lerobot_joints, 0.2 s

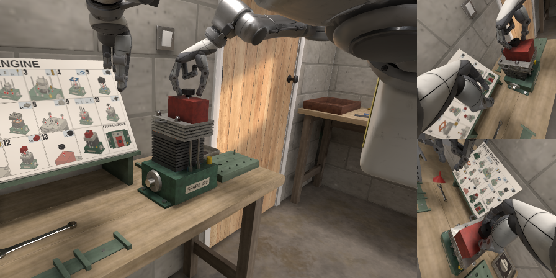R joints 88 53 -80 122 62 -61 62, 612 -27 322, -1 -1 -100, 82 57 -1, 38, tips 14 24 134, 26 78 136, 7 79 136, -11 44 63. L joints 83 78 -75 129 75 -53 43, 595 194 351, 0 -1 -100, -82 58 0, 11, tips 15 -31 134, 17 -70 136, 7 -47 80, -11 -44 71. Torso joints 702. Base. Camera 42 512 422, 64 -71 -29, -73 -68 6
{"right_j1.pos": 87.7, "right_j2.pos": 53.0, "right_j3.pos": -79.6, "right_j4.pos": 122.1, "right_j5.pos": 61.9, "right_j6.pos": -61.5, "right_j7.pos": 62.2, "right_grip.pos": 36, "right_thumb_x.pos": 14.3, "right_thumb_y.pos": 24.5, "right_thumb_z.pos": 134.0, "right_index_x.pos": 26.5, "right_index_y.pos": 77.7, "right_index_z.pos": 136.1, "right_middle_x.pos": 7.2, "right_middle_y.pos": 78.9, "right_middle_z.pos": 135.7, "right_ring_x.pos": -10.6, "right_ring_y.pos": 44.3, "right_ring_z.pos": 62.5, "left_j1.pos": 82.8, "left_j2.pos": 78.2, "left_j3.pos": -74.8, "left_j4.pos": 129.3, "left_j5.pos": 75.0, "left_j6.pos": -53.0, "left_j7.pos": 42.5, "left_grip.pos": 11, "left_thumb_x.pos": 15.3, "left_thumb_y.pos": -30.9, "left_thumb_z.pos": 134.1, "left_index_x.pos": 16.7, "left_index_y.pos": -70.4, "left_index_z.pos": 136.0, "left_middle_x.pos": 6.9, "left_middle_y.pos": -46.7, "left_middle_z.pos": 80.3, "left_ring_x.pos": -10.6, "left_ring_y.pos": -43.6, "left_ring_z.pos": 71.1, "t1.pos": 701.9, "forward.pos": 0.0, "left.pos": 0.0, "turn_left.pos": 0.0}

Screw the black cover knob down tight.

{"right_j1.pos": 88.0, "right_j2.pos": 54.9, "right_j3.pos": -77.9, "right_j4.pos": 116.1, "right_j5.pos": 83.3, "right_j6.pos": -48.9, "right_j7.pos": 22.6, "right_grip.pos": 41, "right_thumb_x.pos": 13.7, "right_thumb_y.pos": 22.3, "right_thumb_z.pos": 133.9, "right_index_x.pos": 25.6, "right_index_y.pos": 81.3, "right_index_z.pos": 135.3, "right_middle_x.pos": 7.2, "right_middle_y.pos": 80.3, "right_middle_z.pos": 135.7, "right_ring_x.pos": -10.5, "right_ring_y.pos": 43.2, "right_ring_z.pos": 68.8, "left_j1.pos": 82.8, "left_j2.pos": 78.2, "left_j3.pos": -74.8, "left_j4.pos": 129.3, "left_j5.pos": 75.1, "left_j6.pos": -53.0, "left_j7.pos": 42.5, "left_grip.pos": 11, "left_thumb_x.pos": 14.8, "left_thumb_y.pos": -30.8, "left_thumb_z.pos": 134.1, "left_index_x.pos": 16.7, "left_index_y.pos": -70.2, "left_index_z.pos": 135.9, "left_middle_x.pos": 6.9, "left_middle_y.pos": -46.8, "left_middle_z.pos": 80.5, "left_ring_x.pos": -10.6, "left_ring_y.pos": -43.9, "left_ring_z.pos": 71.5, "t1.pos": 701.9, "forward.pos": 0.0, "left.pos": 0.0, "turn_left.pos": 0.0}
